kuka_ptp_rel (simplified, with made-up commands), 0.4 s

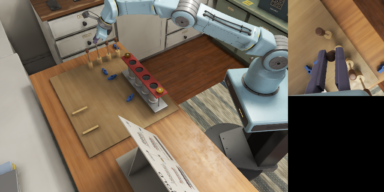R joints 16 65 -22 43 32 55 120, 820 -268 1026, 58 2 -81, 3 -100 0, 14. Torso joints 580. Camera 640 693 1703, -4 -64 -76, -100 7 -2

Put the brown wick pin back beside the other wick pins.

PTP_REL {A1 -0.03, A2 0.21, A3 0.19, A4 0.30, A5 0.28, A6 -0.57, A7 -0.11}
GRIP(8.1)
